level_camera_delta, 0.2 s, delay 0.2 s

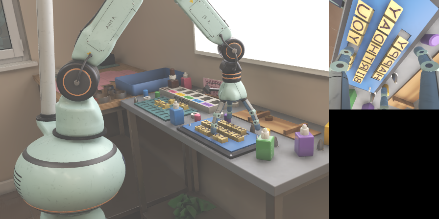R 192 432 1094, 0 100 0, 87 0 49, 142, tips 0 -82 147, 70 40 147, -71 41 147. Base. Camera 471, -3 31 95, 100 9 0

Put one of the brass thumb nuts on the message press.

R512482507500487500469t500516500i482490500m517490500 B500500500
